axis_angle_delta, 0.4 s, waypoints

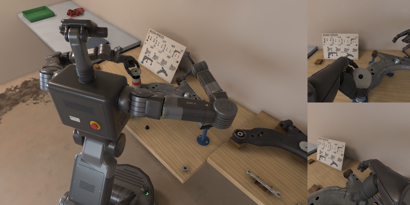R 500 -307 1052, 21 56 -80, 94 -35 0, 76, tips 15 1 125, 24 92 126, 6 92 125, -10 41 66, -21 39 59. L 433 7 1042, -9 -57 -82, -99 15 1, 43, tips 14 -7 124, 15 -87 125, 6 -45 63, -10 -43 56, -22 -42 51. Base. Camera -579 -514 1833, 68 27 -68, 36 -93 -1

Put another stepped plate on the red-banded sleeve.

right position: 0.0 -0.1 0.0; rotation: -0.06 -0.17 0.98 0.4; gripper: 7.7; thumb: 0.0 0.0 0.0; index: 0.0 0.0 0.0; middle: 0.0 0.0 0.0; ring: 0.0 0.0 0.0; little: 0.0 0.0 -0.1
left position: 0.0 0.0 -1.0; gripper: 2.8; thumb: 0.3 -3.4 -0.6; index: 0.3 3.3 -0.6; middle: 0.0 0.0 0.0; ring: 0.0 0.0 0.0; little: 0.0 0.0 0.0
base: 0.0 -0.1 0.0
